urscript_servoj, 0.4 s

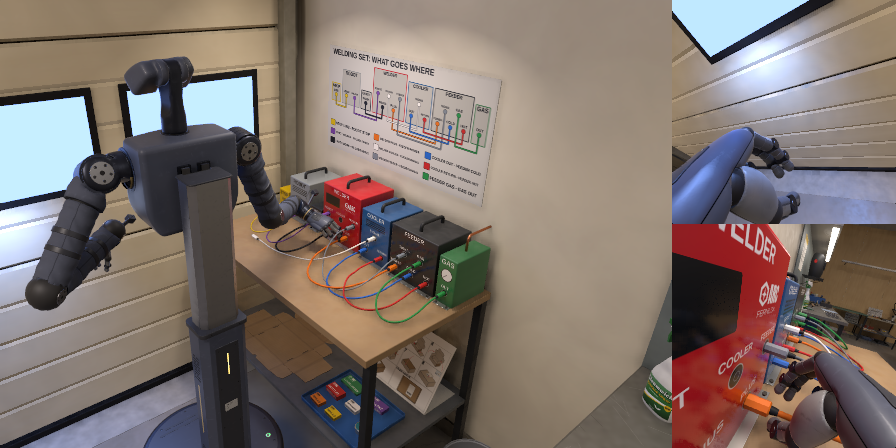R joints 4 21 47 60 -49 -98 136, 135 -699 887, -31 -46 -83, -94 1 34, 27, tips 15 26 124, 24 68 125, 7 67 125, -10 41 65, -22 39 58. L joints -26 40 -37 143 -29 -83 85, 290 200 987, 16 -11 -98, -87 -49 -9, 23, tips 15 -28 124, 23 -66 125, 6 -66 125, -10 -40 66, -21 -39 59. Torso joints 885. Base. Camera -1398 636 1938, 68 -59 -44, -64 -76 3
servoj([0.0769, 0.3713, 0.8135, 1.0494, -0.8559, -1.7037, 2.3717]) # right
rq_move(184) # right
set_thumb([0.015, 0.026, 0.124]) # right
set_index([0.024, 0.068, 0.125]) # right
set_middle([0.007, 0.067, 0.125]) # right
set_ring([-0.010, 0.041, 0.065]) # right
set_little([-0.022, 0.039, 0.058]) # right
servoj([-0.4498, 0.6918, -0.6439, 2.4988, -0.5045, -1.4500, 1.4801]) # left
rq_move(193) # left
set_thumb([0.015, -0.028, 0.124]) # left
set_index([0.023, -0.066, 0.125]) # left
set_middle([0.006, -0.066, 0.125]) # left
set_ring([-0.010, -0.040, 0.066]) # left
set_little([-0.021, -0.039, 0.059]) # left
set_torso([0.885])
set_base([0.000, 0.000, 0.0000])

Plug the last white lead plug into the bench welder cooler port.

servoj([0.0187, 0.2395, 0.7887, 1.2888, -0.8970, -1.8180, 2.3267]) # right
rq_move(185) # right
set_ring([-0.010, 0.040, 0.066]) # right
set_little([-0.021, 0.039, 0.058]) # right
servoj([-0.4465, 0.6870, -0.6473, 2.4983, -0.5070, -1.4537, 1.4766]) # left
rq_move(192) # left
set_little([-0.022, -0.039, 0.059]) # left
set_base([0.000, 0.000, 0.0004])
